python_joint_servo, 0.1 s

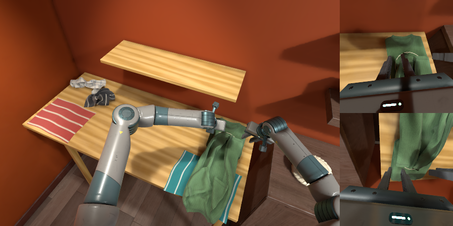R joints 88 26 -81 74 -101 73 -129, 815 -111 102, 36 22 -91, -1 97 23, 32. L joints 101 22 -107 86 68 -55 78, 819 55 101, 59 -16 -79, 0 -98 20, 32. Torso joints 591. Base. Camera 70 13 983, 62 26 -74, 41 -91 2
right.servo_j([1.540, 0.448, -1.416, 1.298, -1.770, 1.279, -2.250])
right.gripper.move(0.032)
left.servo_j([1.758, 0.382, -1.864, 1.494, 1.195, -0.954, 1.369])
left.gripper.move(0.032)
torso.move(0.591)
base.move(0.000, 0.000, 0.000)

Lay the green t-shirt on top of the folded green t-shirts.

right.servo_j([1.519, 0.444, -1.402, 1.282, -1.758, 1.251, -2.259])
left.servo_j([1.745, 0.329, -1.868, 1.414, 1.215, -0.954, 1.333])
